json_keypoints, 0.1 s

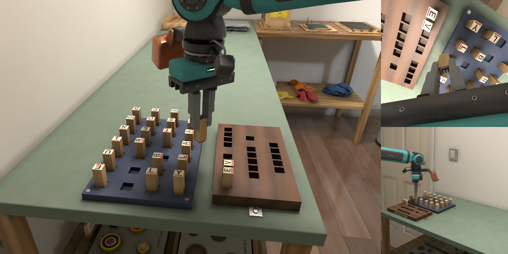R 700 360 109, 0 1 -100, 2 100 1, 17. Camera 299 655 371, 72 -49 -49, -56 -83 1
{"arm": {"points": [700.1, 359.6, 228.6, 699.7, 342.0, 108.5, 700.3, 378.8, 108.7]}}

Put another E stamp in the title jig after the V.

{"arm": {"points": [662.6, 333.3, 227.2, 657.2, 325.0, 107.2, 667.9, 341.9, 107.2]}}
